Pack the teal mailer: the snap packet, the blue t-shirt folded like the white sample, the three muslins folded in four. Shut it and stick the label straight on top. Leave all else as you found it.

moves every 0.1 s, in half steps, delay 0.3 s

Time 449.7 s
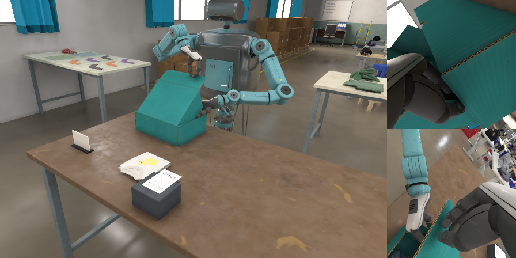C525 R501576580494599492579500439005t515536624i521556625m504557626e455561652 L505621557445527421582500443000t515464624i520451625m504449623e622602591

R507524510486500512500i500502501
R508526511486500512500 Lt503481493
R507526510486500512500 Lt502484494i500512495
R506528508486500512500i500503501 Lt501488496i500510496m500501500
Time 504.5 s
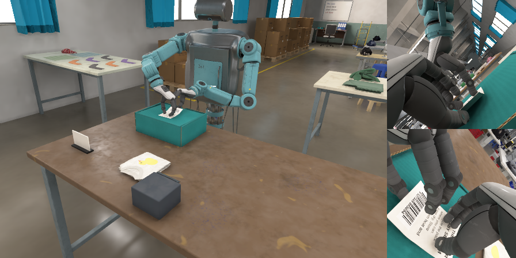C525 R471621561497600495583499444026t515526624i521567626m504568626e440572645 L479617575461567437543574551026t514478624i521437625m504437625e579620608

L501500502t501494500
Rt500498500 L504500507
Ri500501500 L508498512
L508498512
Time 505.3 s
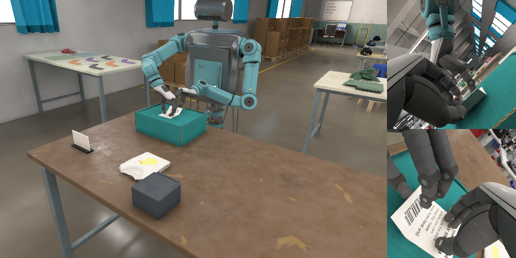C525 R471621561497600495583500444027t515526624i521569625m504568626e440572644 L480617577461567437543574551018t515470624i521437625m504437625e581621609

Ri501499501 L505500508
L502500503
Rt500498500
hold
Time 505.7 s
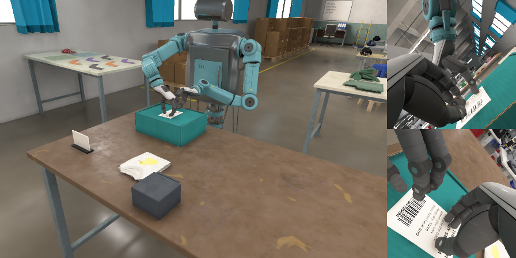C525 R471621561497600495583500444027t515526624i520569625m504568626e440572644 L482616579461567437543574552018t515470624i521437625m504437625e582621611

Lt500501500i500501500m500501500
L508496502t500496500i500505500m500505500
L522490508
Rt499500501i500500499 L533484510i500505500m500505500
Rt499500500 L535482510t500496500
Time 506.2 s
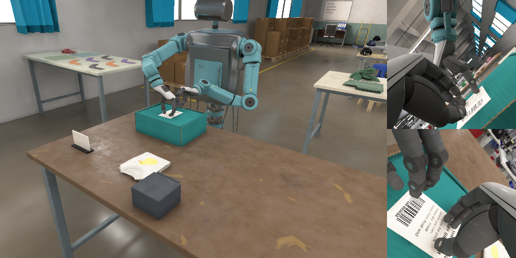C525 R471621561497600495582499443028t515525624i521568626m504568626e440572645 L483616580461567437543574552018t515470624i521437625m504437625e582621611

Rt499501500 L530488502500506493500t500499500m500501500
L522496490502518484500t501495499i500504499m500502499e535480458
L517500482504526481500t500501500i500501500m500501500e540470441
R498512501502502499500i500500501e497498502 L516502480503528479500t500497499i500503499m500502499e540464441
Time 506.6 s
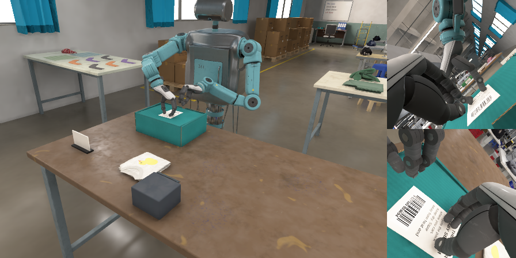C525 R471621561497600495582499443027t515526624i521568625m504568626e440572645 L489613582461567437543574551008t515466624i521442626m504442625e587621612

L514500481503528479500t500500501i500498500m500499500e538458444
R497510499500502500500 L514500481503526479500t500498500i500501500m500501500e537454443
L514502481503526479500t500495499i500503499m500501500
R497512502501502502500t501500501i500502501 L515502483503528479500t500501500i500499500m500500501
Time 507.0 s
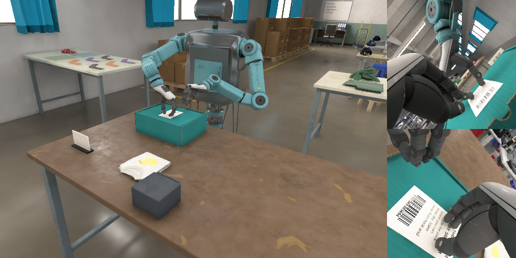C525 R471621561497600495582500443027t515526624i521567625m504568625e440571644 L493613580460573444560567544004t515464624i521445625m504444625e595616602

L514502481505528478500m500499500
R496512500500502500500i500502500 L514502481505528478500t500503501
R496512500500504500500t501500500i500503500 L514502481503528479500
L514502481503526479500
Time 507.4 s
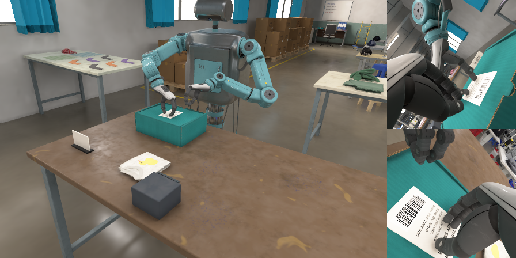C525 R471621561497600495582500442027t514525624i521567626m504568625e440571645 L496613576462580453577555531000t515460623i521446624m504444625e603606590

Rt501499500i500501500 L515502483506526480500
R500512500502502499500 L515502483506528480500
Rt501498500 L514502481505528478500
R498512501500502500500 L512502482505528478500
